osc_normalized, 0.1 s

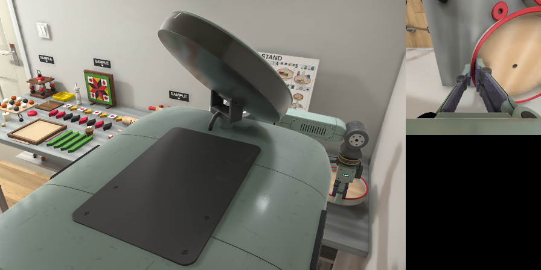R 643 -248 93, 1 -1 -100, 100 2 1, 7. Base. Camera -343 -182 816, 79 36 -49, 42 -91 1

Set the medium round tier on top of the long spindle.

[-0.029, 0.087, 0.115, 0.000, -0.010, 0.018, 1.00, 0.000, 0.000, 0.000]
